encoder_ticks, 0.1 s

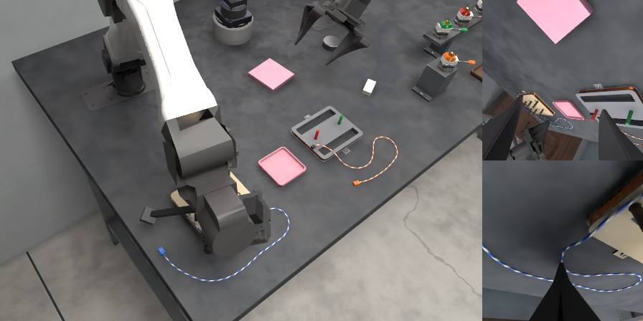R joints -6 33 87 46 66 -59, 504 -314 14, 26 38 -88, -83 56 -1, 0. L joints 41 -10 124 32 66 7, 250 38 110, 13 -64 -75, 69 61 -40, 75. Camera 743 -493 651, -48 37 -80, 53 84 7
1976,2422,3038,2573,2796,1372,0,2514,1931,3456,2409,2803,2133,75

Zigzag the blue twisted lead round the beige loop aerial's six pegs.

1990,2407,3049,2559,2817,1392,0,2514,1931,3456,2409,2803,2133,75
